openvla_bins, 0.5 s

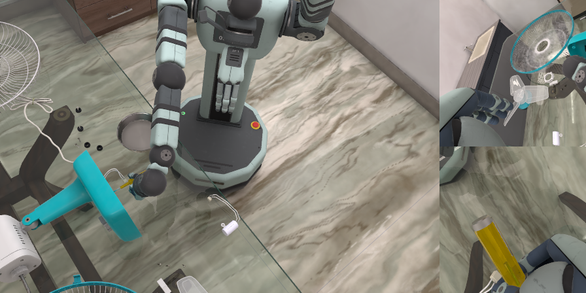R -266 94 1168, -70 -35 62, 19 74 64, 0, tips 15 33 103, 15 40 103, 5 39 51, -9 36 47. L 8 -129 904, -10 50 86, 13 -85 51, 81, tips 13 10 103, 18 -89 104, 3 -89 105, -11 -90 102. Camera 1133, 11 -50 -86

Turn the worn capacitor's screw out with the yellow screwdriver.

129 130 130 74 163 110 0 127 128 128 128 128 128 128 128 128 128 128 128 128 128 128 128 128 128 255 128 128 128 128 128 128 128 128 128 128 128 128
